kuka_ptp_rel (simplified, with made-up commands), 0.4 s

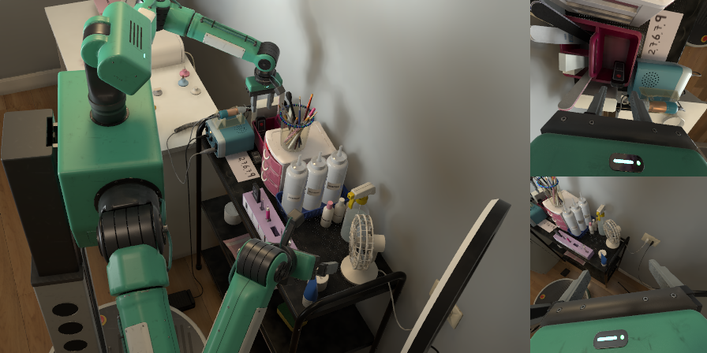R joints 6 62 27 143 -92 86 -8, 419 -317 462, 60 43 -67, 73 -63 25, 110. L joints 63 74 -81 96 79 -75 122, 526 516 154, 0 4 -100, -99 -14 0, 44. Torso joints 767. Base. Camera 91 -1035 1527, 20 66 -73, 97 -21 8

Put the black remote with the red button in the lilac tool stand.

R: PTP_REL {A1 0.02, A2 0.02, A3 -0.05, A4 -0.02, A5 -0.01, A6 -0.02, A7 0.00}
L: PTP_REL {A1 -1.02, A2 -0.88, A3 -0.38, A4 -0.82, A5 -1.07, A6 1.07, A7 0.41}
